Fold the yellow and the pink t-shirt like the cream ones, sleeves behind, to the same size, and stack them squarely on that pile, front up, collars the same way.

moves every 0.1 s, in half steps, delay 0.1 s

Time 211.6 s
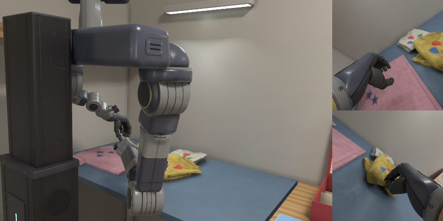C509 R494616541526590534555457572000t512551620i520558626m502559626r487551622l472553609e491593430 L454589580519597511441520422030t515475624i521430625m504431625r488430622l472428609e358520527

R498508494
R500502496
hold
hold
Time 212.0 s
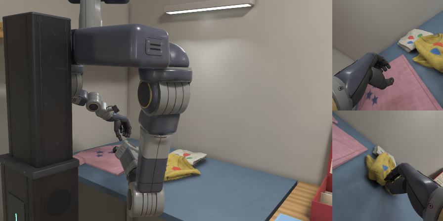C509 R494618541526591534555458572000t512551620i520558626m502559626r487551622l472553609e491593429 L454589580519597511441520422030t515475624i521430625m504431625r488430622l472428609e358520527

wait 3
R498500492 L506498500t500503500i500497500m500497500r500497500l500497500
R494500488 L512496504
R490498482498500500500 L520496510500500502500t500503500
R488498478 L526496514
R486500478498500502500 L534496516500500502500
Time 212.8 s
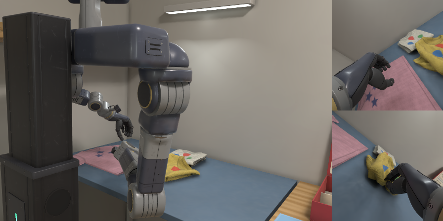C509 R492618538526591533555458572000t512551620i520558626m502560626r487551622l472553609e492594427 L457589582519598511441520422035t515478624i521428625m504428625r488428622l472425609e362520531

R484500476 L538494518
R486498476498500502500 L542494518498500502500
R486498476 L546496518
R486500476498502502500 L550496520500500502500e548500538
